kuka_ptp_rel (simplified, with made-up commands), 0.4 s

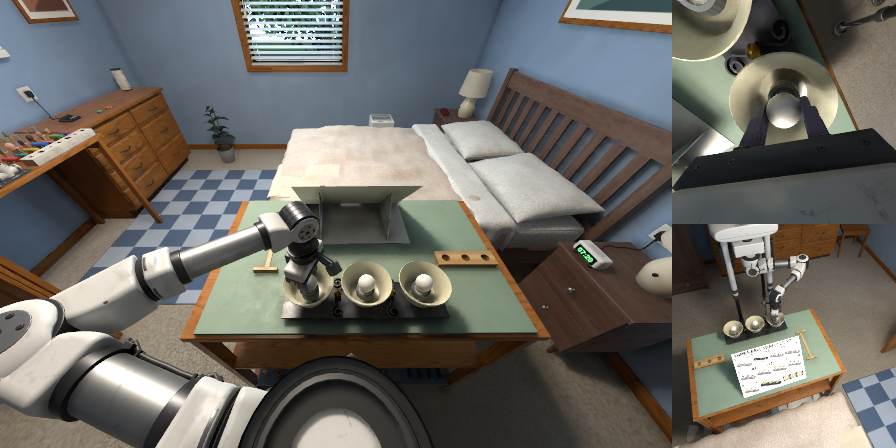R joints -81 95 91 136 87 86 56, 565 72 128, 0 0 -100, -93 37 0, 43. Torso joints 665. Base. Head 0 45. Camera 251 0 659, 71 0 -71, 0 -100 0

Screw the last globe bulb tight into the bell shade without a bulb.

PTP_REL {A1 0.00, A2 -1.67, A3 -0.44, A4 0.02, A5 0.83, A6 1.55, A7 47.55}
GRIP(37.3)
SET_torso({t1 0.9})
